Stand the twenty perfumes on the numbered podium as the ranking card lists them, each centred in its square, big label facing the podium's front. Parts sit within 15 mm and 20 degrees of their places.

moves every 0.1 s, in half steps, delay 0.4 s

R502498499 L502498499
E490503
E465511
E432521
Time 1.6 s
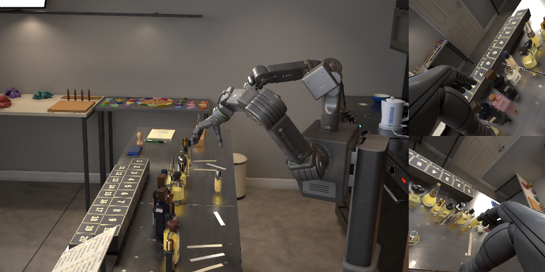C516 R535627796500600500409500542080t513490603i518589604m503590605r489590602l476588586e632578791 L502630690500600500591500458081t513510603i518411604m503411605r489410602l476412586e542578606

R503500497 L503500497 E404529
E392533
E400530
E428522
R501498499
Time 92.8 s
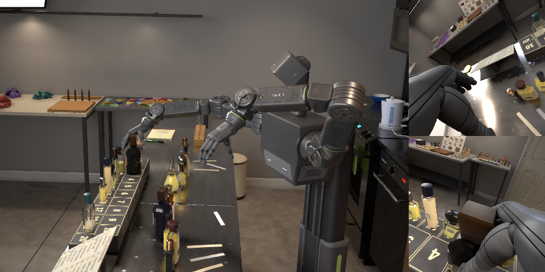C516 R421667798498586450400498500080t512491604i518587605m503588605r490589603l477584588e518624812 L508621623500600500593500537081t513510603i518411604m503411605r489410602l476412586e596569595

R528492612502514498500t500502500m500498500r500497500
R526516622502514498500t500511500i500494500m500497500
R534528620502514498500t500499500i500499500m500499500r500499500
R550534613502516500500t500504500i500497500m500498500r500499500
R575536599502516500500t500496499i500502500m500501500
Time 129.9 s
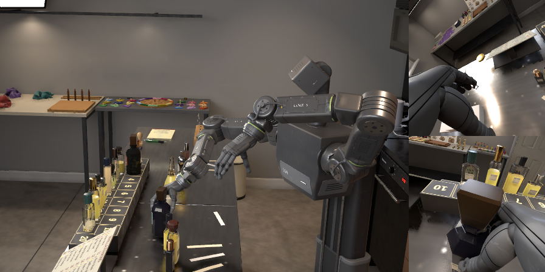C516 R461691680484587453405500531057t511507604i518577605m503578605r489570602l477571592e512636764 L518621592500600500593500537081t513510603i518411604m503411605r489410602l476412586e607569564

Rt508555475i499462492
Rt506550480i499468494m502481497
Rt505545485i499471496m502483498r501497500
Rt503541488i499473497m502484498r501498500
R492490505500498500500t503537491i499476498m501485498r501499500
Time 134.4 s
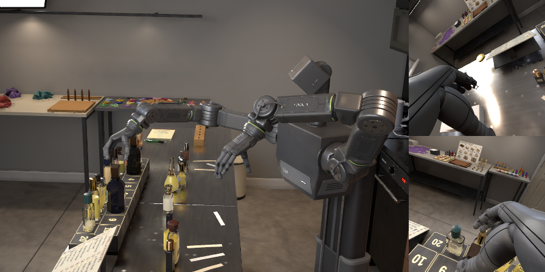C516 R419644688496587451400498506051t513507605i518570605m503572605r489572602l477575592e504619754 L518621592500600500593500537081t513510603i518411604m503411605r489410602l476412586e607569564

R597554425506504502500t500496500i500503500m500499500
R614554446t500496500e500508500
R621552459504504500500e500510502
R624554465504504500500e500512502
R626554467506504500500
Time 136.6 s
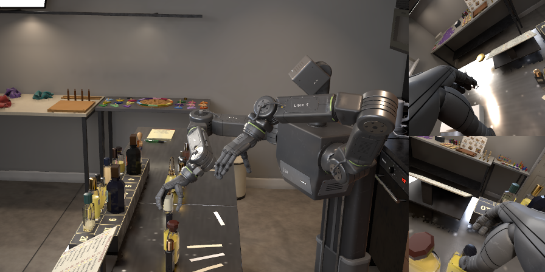C516 R469674647491591460401496513044t513511604i518568606m503568605r489569602l477571592e496623737 L518621592500600500593500537081t513510603i518411604m503411605r489410602l476412586e607569564

R504564502
R502576502
R502576502e499534490
R502568502
R502552502500500500500
R504542502t500503500i500497500m500497500r500497500l500497500
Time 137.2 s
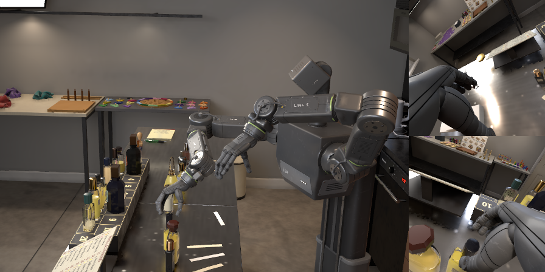C516 R469680647491591460401496513044t513511604i518568606m503568605r489569602l477571592e496627737 L518621592500600500593500537081t513510603i518411604m503411605r489410602l476412586e607569564

R502528502t500509500i500492500m500492500r500492500l500491500
R502520502t500512500i500488500m500488500r500488500l500488500
R502510500t500505500i500497500m500499500r500494500l500494500
Rt502523493i499488497m500494498r500494500l500495500
Rt505539481i499478492m500490496
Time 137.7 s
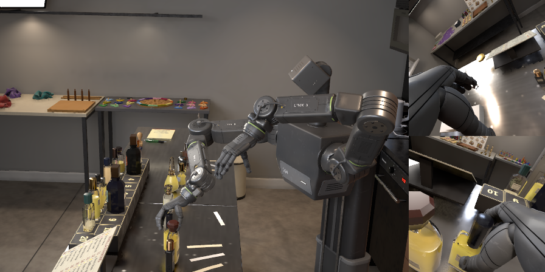C516 R469694647491591460401496512043t513511604i518567606m503567605r489568602l477570592e497633735 L518621592500600500593500537081t513510603i518411604m503411605r489410602l476412586e607569564

Rt508547468i499470487m500485494r501491497
Rt507545469i499470486r501490497
R500498502t506545468i499467485m501483494l500496500
R502486502t505543471i499468486r501492498
R502470502t503540475i499472489m501486495r501493498
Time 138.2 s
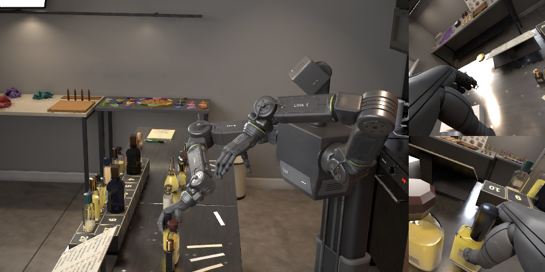C516 R469697647491591460401496512022t513524604i517559605m503559605r489558603l477558592e497635734 L518621592500600500593500537081t513510603i518411604m503411605r489410602l476412586e607569564

R502446500t501536481i499476491m501489496r501494498
R502434500t499529487i500480494m501491497r500496499e498466506
R502444502t497522492i501484496m501493498r500497499e498470504
Rt496519493i501486496m500494498e498478502
Rt497516495i500489497m500495499r501497499
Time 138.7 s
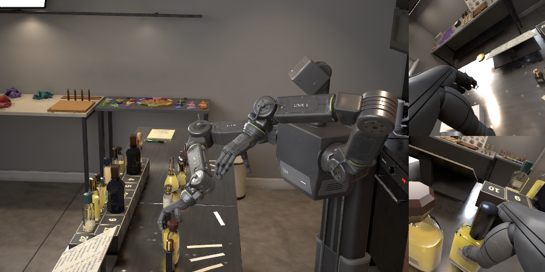C516 R469696648492591460401496513021t516525604i517559605m503557605r489555602l476554592e497635735 L518621592500600500593500537081t513510603i518411604m503411605r489410602l476412586e607569564

Rt498515496i500490498m500496499r501497499
Rt500518494i500489497
R500496504t501524492i500487496m500494498
R490492523t502525491
R475488548500498500500t502528489i499486495m500493497r500496499
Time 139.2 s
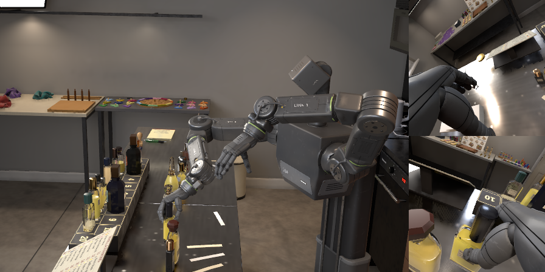C516 R469687648491591460401496512023t512522604i517558605m503557605r489556602l477553592e496629736 L518621592500600500593500537081t513510603i518411604m503411605r489410602l476412586e607569564

R457482579t503529488i499485495
R445478600500496500500t503530488i499484495r500495499
R440474612500494500500t503531486i499483494m501492497e545478597
R438474615498494500500e548476591
R438474615498494500500t503530487r501494498
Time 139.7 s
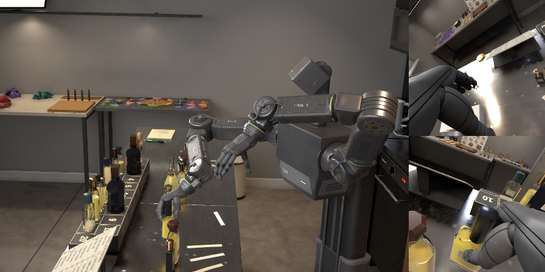C516 R467686650492591460401496512022t512522604i518557605m503557605r490557602l477553592e497629739 L518621592500600500593500537081t513510603i518411604m503411605r489410602l476412586e607569564

R438474613500494500500t503529488
R438472613500494500500
R438472613500494500500t502527489i501484495m500493498r500496499
R438474615t501526490i501485495
R436472615500496502500t501525491i500485496
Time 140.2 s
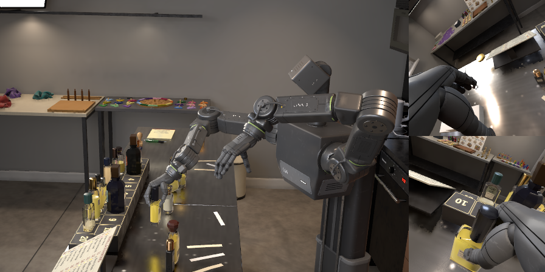C516 R454681673494591459400497508022t512523604i517558605m503557605r489557602l477553592e507625759 L518621592500600500593500537081t513510603i518411604m503411605r489410602l476412586e607569564

R438472613500494502500t501524491i499486496e524490524 Le498500500
R438472613500494502500t501523491m501494498e517490515
R438472613500494502500t501522492i500487496
R438474613500494500500
R438476613500494500500t501526490i499485495m500493497
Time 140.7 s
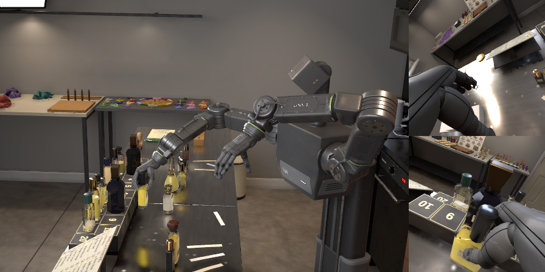C516 R440676698496591459400497504022t513522604i518558605m503557605r489557602l477553592e516623770 L518621592500600500593500537081t513510603i518411604m503411605r489410602l476412586e607569564

R439484607t502527489
R452508588502496502500t502528489i499484495r501495498
R468534560t502529488m500492498
R484548533t502530487i500483494
R495548514r500496499
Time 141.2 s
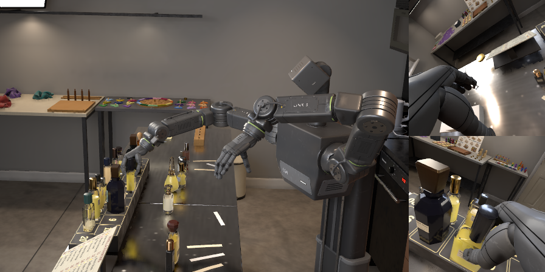C516 R426671722498591458400498499022t513522604i518558605m504557605r489557602l477553592e519622772 L518621592500600500593500537081t513510603i518411604m503411605r489410602l476412586e607569564

R500538502t502529488i500483495
R504528500500500500500t501522493i500488497m501494498r500497499
R504516498t500508498i500496499m500498499r500499500
Rt500499500i499500500m500501500r501500500l500501500
Rt500499500i499501500r500501500l500502500
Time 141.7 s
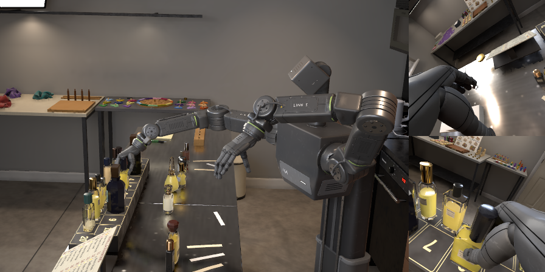C516 R419678736498591459400497497022t513523604i517558605m503557605r489556602l477553592e515626769 L518621592500600500593500537081t513510603i518411604m503411605r489410602l476412586e607569564

Rt500499500i500502500m500502500r500502500l500503500
Rt500498500i500502500m500502500r500503500l500503500
Rt500494500i500505500m500506500r500506500l500507500
Rt500491500i500507500m500507500r500508500l500512500
Rt500493500i500505500
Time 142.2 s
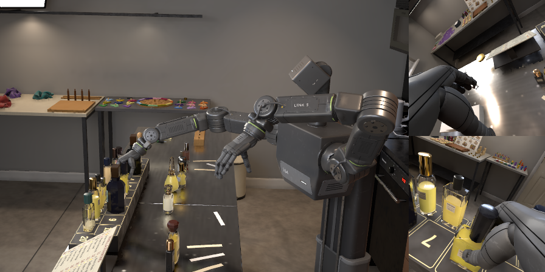C516 R419682736498591459400497497026t513520604i517559606m503559605r489558602l476555592e514627768 L518621592500600500593500537081t513510603i518411604m503411605r489410602l476412586e607569564

Rt500497500
R504496498
hold
hold
R504496498
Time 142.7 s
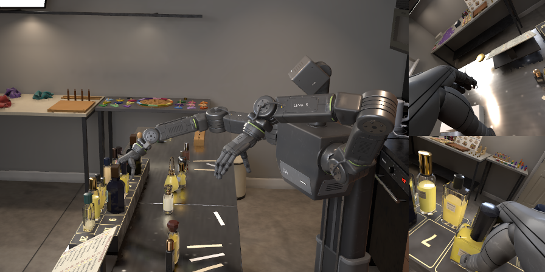C516 R419682736499591459400497497041t513512604i517566606m503566605r489566602l476567592e515627768 L518621592500600500593500537081t513510603i518411604m503411605r489410602l476412586e607569564

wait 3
R504472498t500495500i500505500m500505500r500505500l501506500
R504442498t500493500i500507500m500507500r500507500l501505500e502478506
R504406500l501503500e509468507
R506386502e509464507
R513382513l500501500e517466513
R526392530502500500500
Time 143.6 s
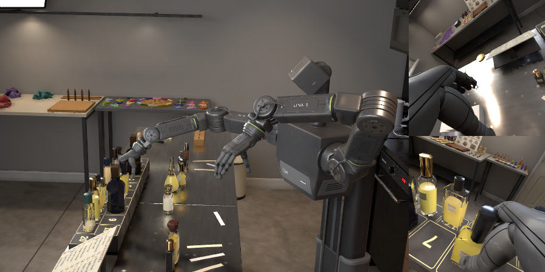C516 R419680735499591459400497497047t513509604i517569606m503569605r489570602l477572592e515627769 L518621592500600500593500537081t513510603i518411604m503411605r489410602l476412586e607569564

R544432557506498500500l500502500
R562474582512498499500
R571508597516496501500
R575520601516496501500
R575522601516496501500
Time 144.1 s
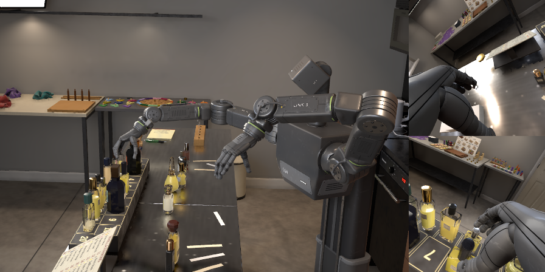C516 R421657738498591459400497498056t512505604i517573606m503574605r489574602l477574592e518620772 L518621592500600500593500537081t513510603i518411604m503411605r489410602l476412586e607569564

R575524601518496499500
R575524601518496499500
R575524601518496499500
R575522601518498499500
R575524601518498499500e564522520
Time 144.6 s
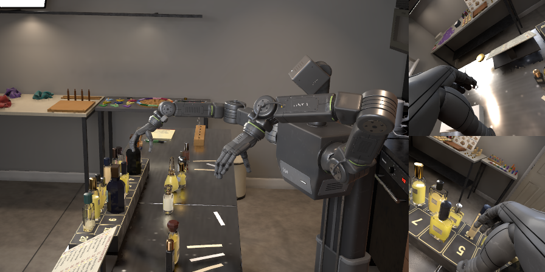C516 R436659760498595470400497495056t512505604i517573606m503574605r489574602l477574592e532622782 L518621592500600500593500537081t513510603i518411604m503411605r489410602l476412586e607569564

R575524601518496499500
R575524599518496499500
R575524601518496499500
R575524601518496501500
R575524601518498501500
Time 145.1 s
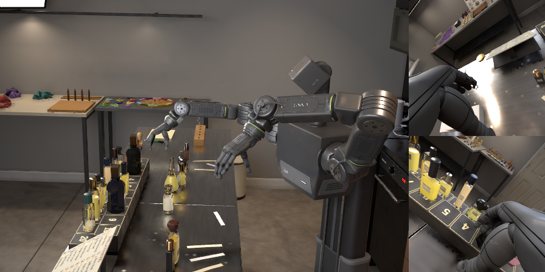C516 R451665782499598483400498493056t512505604i517573606m503574605r489574602l477574592e548626789 L518621592500600500593500537081t513510603i518411604m503411605r489410602l476412586e607569564

R573524599516498501500
R564520586512498499500
R551514567
R531508540e510512499
R515502517502500500500
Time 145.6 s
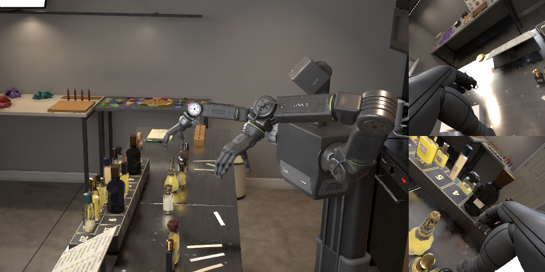C516 R467671805499600496401499490056t512505604i517573606m503574605r489574602l477574592e561630792 L518621592500600500593500537081t513510603i518411604m503411605r489410602l476412586e607569564

hold
hold
hold
R500522500
R500548500
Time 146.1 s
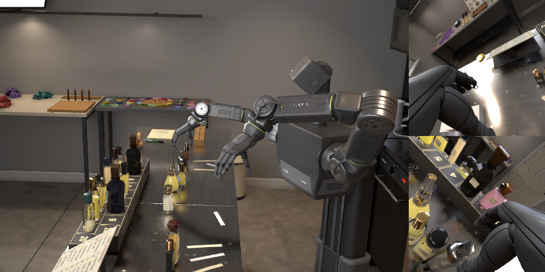C516 R475673816500600499401500489056t512505604i517573606m503574605r489574602l477574592e566632792 L518621592500600500593500537081t513510603i518411604m503411605r489410602l476412586e606569564

R500568500
R502570500
R502560500
R504548500t500503500i500498500m500497500r500497500l499499500
R504534500t500509500i500493500m500492500r500492500l499493500
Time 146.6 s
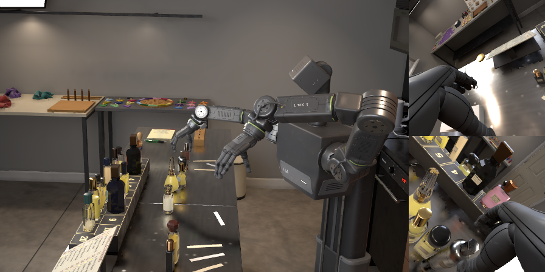C516 R474678816500600500401500489056t512505604i517573606m503574605r489574602l477574592e565632792 L518621592500600500593500537081t513510603i518411604m503411605r489410602l476412586e606569564

R504524498t500512500i500489500m500489500r500489500l500490500
Rt500506500i500498500m500499500r500495500l500496499
R502504498t502524495i500489498m500494499r500496500l500497499
Rt505542482i500478494m501488497r500497500l500498499
Rt507549470i499470489m501482494
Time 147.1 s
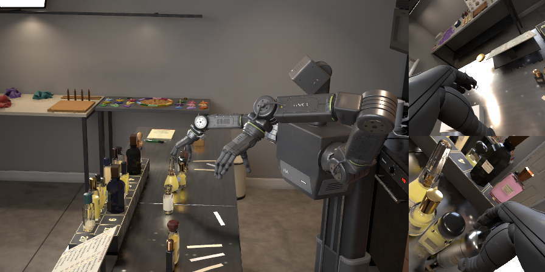C516 R474690817500600500401500489045t513510604i517569606m503568605r489568602l477568593e564635791 L518621592500600500593500537081t513510603i518411604m503411605r489410602l476412586e606569564

Rt505543475i499472490l500499500
Rt504539480i500472491m501480494r501493498l500497500
Rt502533485i501477494m502484496
R502496500t501526490i498482496m501486497r500495499
R502484500t500519494i498487498m501489498r500498500
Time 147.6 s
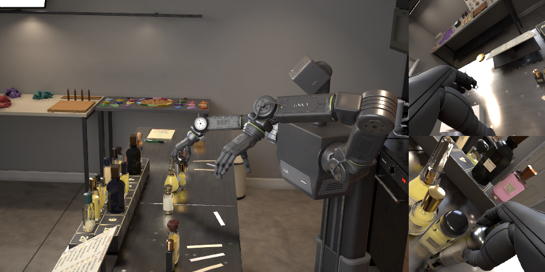C516 R474691816500600500401500489032t514521603i516565605m502567605r489562602l477563591e564635791 L518621592500600500593500537081t513510603i518411604m503411605r489410602l476412586e606569564

R502470500t499512497i498491499m501491499r500499500
R504448498t498508498i498494499m501493499
R504434498t498506499i499496499m501494499
R504446498t499505499i499497499r501500500
R504468498
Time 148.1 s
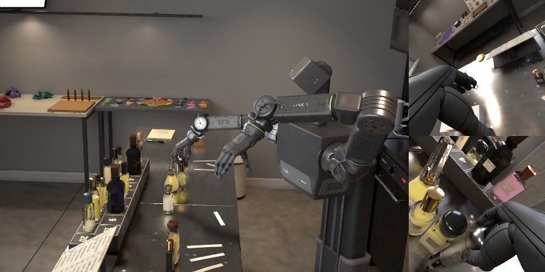C516 R474690817500600500401500489033t514519604i519563606m503566606r489561602l477560591e564634791 L518621592500600500593500537081t513510603i518411604m503411605r489410602l476412586e606569564

Rt500511498i499496499m501494498
Rt501517496i499493499m501492498
R502498500t502522495i499491499m501491498r500499500
R500494500t502522494
R492472499i499490498m501490497l500499500
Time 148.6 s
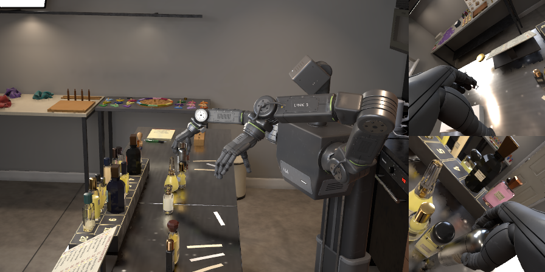C516 R474681816500600500401500489035t512516604i518563605m503565606r490561602l477560591e565633792 L518621592500600500593500537081t513510603i518411604m503411605r489410602l476412586e606569564

R476448500t500518496i499491498m501491498
R442442500t500515497i500492499m501492498
R408450500502502500500t500513497i500494499
R382466498502504500500t500510498i499496499m500494498
R373478489t500507499i499497500r499500500
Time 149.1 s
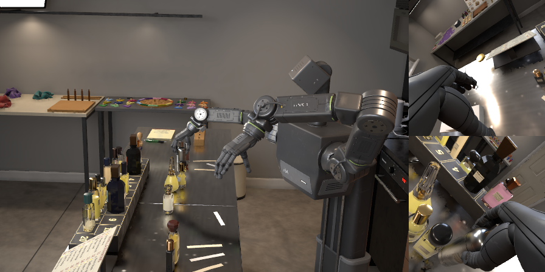C516 R473679817500600500401500489033t513518604i518563605m503565606r490561602l477560591e565632792 L518621592500600500593500537081t513510603i518411604m503411605r489410602l476412586e606569564

R383486462502504502500
R403486431502506502500t500511498i500496499m501493498r500498500
R439488398t500512498
R467488378502504502500t500511498m501494499
R489488368502504502500t500513497i499495499r500498499
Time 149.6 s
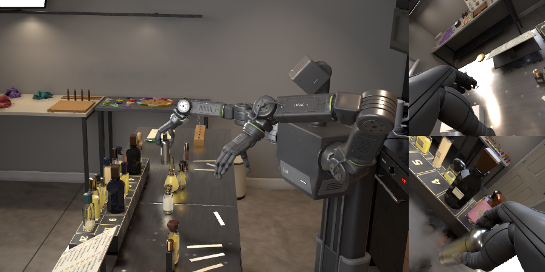C516 R452671816500600499400500490035t513516605i518563605m503565605r489561602l477559591e544626788 L518621592500600500593500537081t513510603i518411604m503411605r489410602l476412586e606569564

R496488364502504502500t501516496i499494499m501492498
R498490364500504500500t501517496i499493499
R496490362500504500500t501518496
R496490362500504500500t500519496i499492499m500491498
R498490362500504500500t500518496
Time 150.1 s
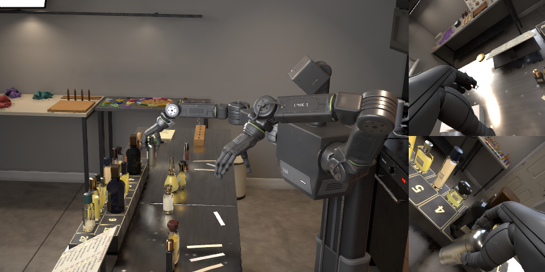C516 R441669793500600501400500494034t513517604i518562605m503565605r489559602l477559591e537624785 L518621592500600500593500537081t513510603i518411604m503411605r489410602l476412586e607569564

R500490362500504500500t500517496
R500490364500504500500t500514497i500494499m501493498
R498488364500504500500t499512497i500495499r500499500e450482469 Le500500500
R498490364500504500500t499510498i500496499
R496488364500504500500t499509499i499497500m501494499
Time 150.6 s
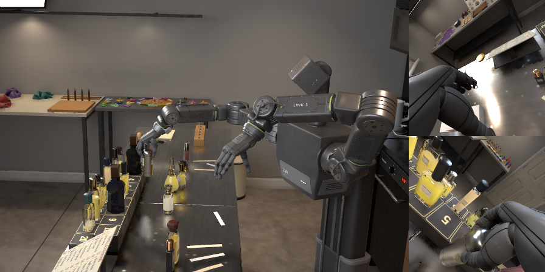C516 R439668764500600502400500497034t513517605i517562605m503565605r489559602l477559591e536624784 L518621592500600500593500537081t513510603i518411604m503411605r489410602l476412586e607569564

R494490364500504500500t500512498i499496500m501493499
R481490369500504500500t500516496i499494499m501493498
R463490378500504500500t500514497i499495499
R429492409500504502500t499511498i500497499m500494498e420478411
R404496443500504502500t499510498e427480407
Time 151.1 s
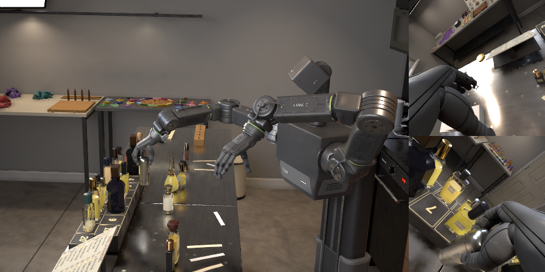C516 R438666735500600503400500500035t513516605i518562605m503565605r489559602l477559591e526620778 L518621592500600500593500537081t513510603i518411604m503411605r489410602l476412586e607569564

R406516475t499511498i500496500
R427536493t500515497i499494499m501492498r501499500
R460548501t500517496i499493499
R482548503t500515497i499494499
R496538504t500514497
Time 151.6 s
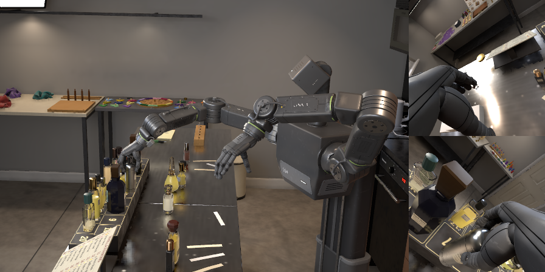C516 R425665714501600503400500503034t513517605i518563605m503565605r489559602l477559591e509616762 L518621592500600500593500537081t513510603i518411604m503411605r489410602l476412586e607569564

R500528504t500510498i500496499m500494499
R502518502t500504500i500499500m500498500r500499500
Rt500499500i500501500m500501500r500501500l500501500
Rt500499500m500501500r500502500l500502500
Rt500499500i500502500m500502500r500503500l500503500
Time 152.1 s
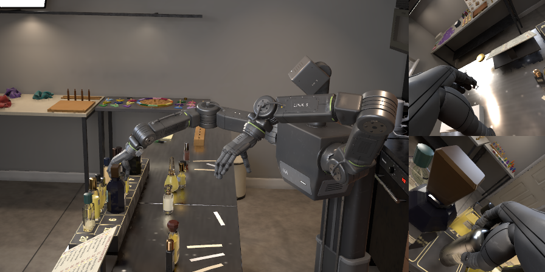C516 R417675714500600503400500504034t513517604i518562605m504565605r490560602l477559591e504619753 L518621592500600500593500537081t513510603i518411604m503411605r489410602l476412586e607569564

R502500500t500498500i500503500m500503500r500503500l500503500
Rt500493500i500506500m500506500r500507500l500507500
Rt500492500i500507500m500506500r500510500l500512500
R504498500m500503500
hold
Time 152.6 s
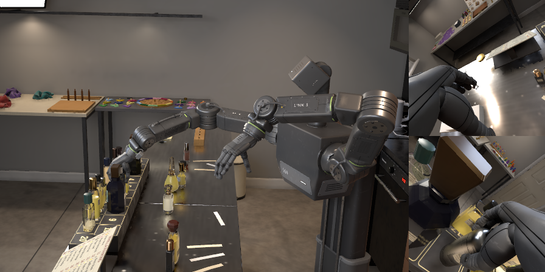C516 R417677714500600503400500504038t513514605i518564605m503567605r490562602l477562591e503620753 L518621592500600500593500537081t513510603i518411604m503411605r489410602l476412586e607569564

Rt500499500
R504500502
hold
hold
hold
R502472500t500498500i500503500m500502500r500502500l501499501
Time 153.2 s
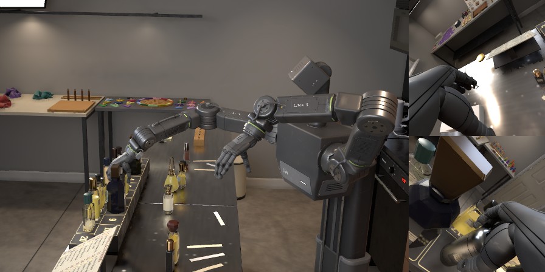C516 R417677714500600503400500504053t513506605i518571605m503573605r490573602l477574591e503620753 L518621592500600500593500537081t513510603i518411604m503411605r489410602l476412586e607569564

R504442500
R507408508m500501500l500501500
R514394521498500500500l500502499
R528404550490498501500e531474546
R543432575480496501500e557490576
R566470586472496502500
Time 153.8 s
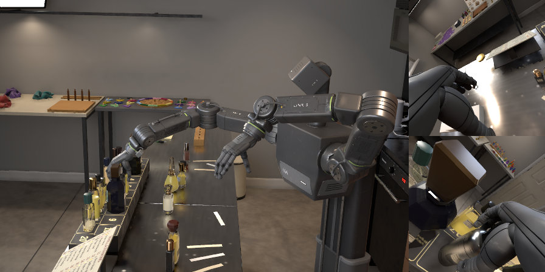C516 R417673714500600503400499504056t512505605i518574605m503574605r490574602l477574592e504619754 L518621592500600500593500537081t513510603i518411604m503411605r489410602l476412586e607569564

R586504580468496502500l499503499
R600534555468496502500
R608556528470494500500
R609568508472494500500
R610574498472494500500
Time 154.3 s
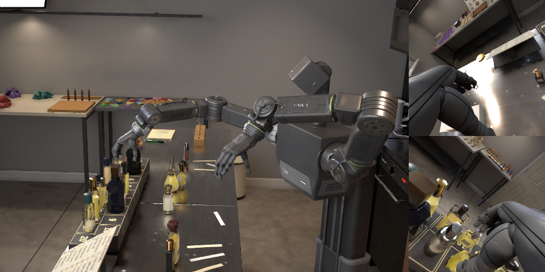C516 R423656724499600494400499502057t512504605i518574605m503574605r490574602l478573592e513615766 L518621592500600500593500537081t513510603i518411604m503411605r489410602l476412586e607569564

R610576496472496500500
R608576498474496500500
R594564497480498501500
R574550497486498501500
R546530497
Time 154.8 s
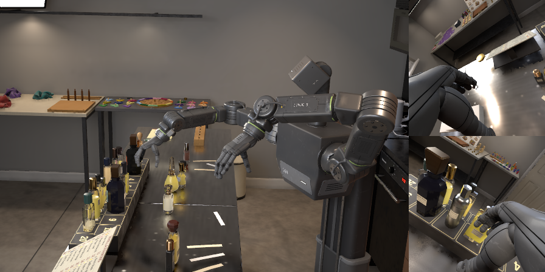C516 R445667731497596473400497499057t512504605i518574605m503574605r490574602l478574592e534624783 L518621592500600500593500537081t513510603i518411604m503411605r489410602l476412586e607569564

hold
R508504497
hold
hold
R504530502
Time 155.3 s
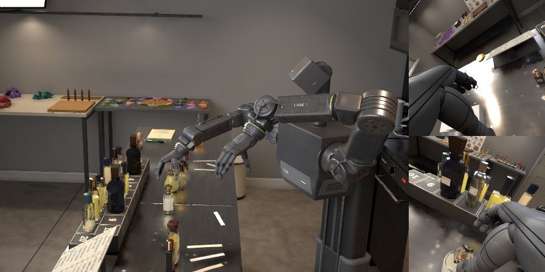C516 R463680731497591460400496498057t512504605i518574605m503574605r490574602l478574592e549627789 L518621592500600500593500537081t513510603i518411604m503411605r489410602l476412586e607569564

R504560502
R502584502
R502586500
R502576500
R504560500t500501500i500497500m500497500r500497500l499499500
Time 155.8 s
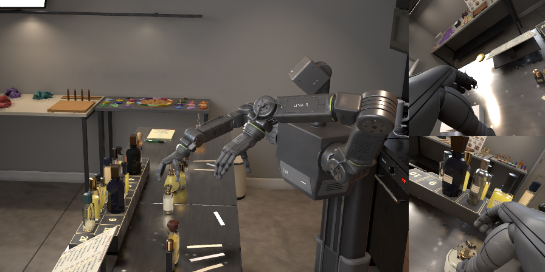C516 R463681730497591459400496497057t512504605i518574605m503574605r490574602l478574592e550627790 L518621592500600500593500537081t513510603i518411604m503411605r489410602l476412586e607569564

R504542500t500507500i500492500m500492500r500492500l499494500
R504530500t500511500i500488500m500488500r500488500l500491499
Rt500510500i500490500m500493500r500493500l500493499
R502506498t500503500i500495500m500494500r500495500l500500499
Rt500499500i500499500m500499500r500496500l500498500
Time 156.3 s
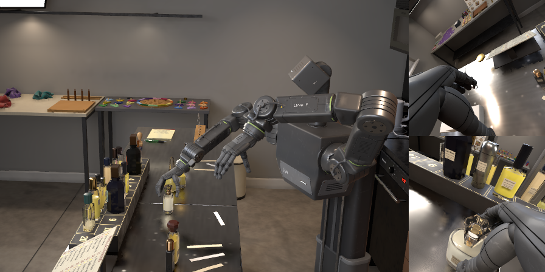C516 R463699731498591459400496497056t512504605i518574605m503573606r490574602l477573592e544627788 L518621592500600500593500537081t513510603i518411604m503411605r489410602l476412586e607569564

Rt502521495i499489498m500494498r500494500l500495500
Rt504542483i499478493m500489496
Rt507551471i499471489m501485494
Rt505544478i499473491m501486495r500492498
R502496500t504540482i500474492m501484495r500493498l500497500
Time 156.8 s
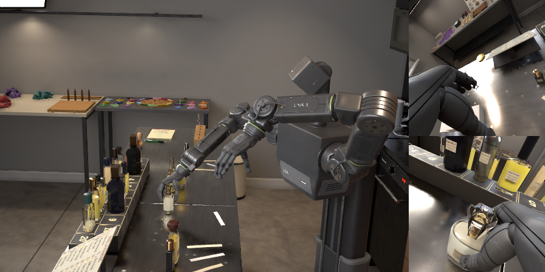C516 R463703731497591459400496497038t513512605i518563606m503562606r490562602l477565592e542628787 L518621592500600500593500537081t513510603i518411604m503411605r489410602l476412586e607569564

R502484500t503533487i500478494m500487497
R502468500t501526492i500482496m500490498r501496499
R502446498t500518495i499487497m500493498r501498499
R504434498t499513497i500490498m501494498r500499500
R504444500t499510498i500492499m501495499
